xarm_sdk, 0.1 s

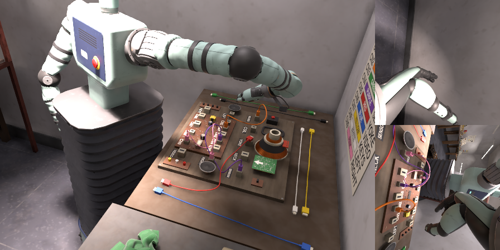R 349 -376 1020, 39 63 -67, -85 53 0, 21, tips 13 16 105, 13 62 105, 5 37 62. L 52 303 710, 94 1 35, -27 -61 74, 81, tips 13 10 103, 18 -89 104, 3 -90 105. Base. Camera -516 -1016 1613, 55 61 -56, 76 -65 4
right.set_servo_cartesian([348.9, -375.9, 1020.1, 179.6, 47.7, -122.0])
right.set_gripper_position(219)
right.move_thumb(12.8, 16.1, 104.6)
right.move_index(12.9, 62.4, 105.3)
right.move_middle(5.3, 36.6, 62.3)
left.set_servo_cartesian([52.1, 302.7, 710.3, 65.0, -34.8, 105.5])
left.set_gripper_position(850)
left.move_thumb(12.7, 10.4, 103.3)
left.move_index(17.8, -89.1, 104.2)
left.move_middle(3.4, -89.6, 105.2)
base.move(0.0, 0.0, 0.0)

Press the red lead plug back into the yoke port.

right.set_servo_cartesian([353.7, -394.9, 998.4, 179.8, 49.7, -139.4])
right.set_gripper_position(217)
right.move_thumb(13.2, 16.8, 104.8)
right.move_index(12.1, 62.0, 105.9)
right.move_middle(5.3, 36.7, 62.4)
left.set_servo_cartesian([52.2, 302.7, 710.2, 65.0, -34.7, 105.5])
left.move_thumb(12.7, 10.2, 103.3)
left.move_index(17.8, -89.0, 104.3)
left.move_middle(3.4, -89.4, 105.3)
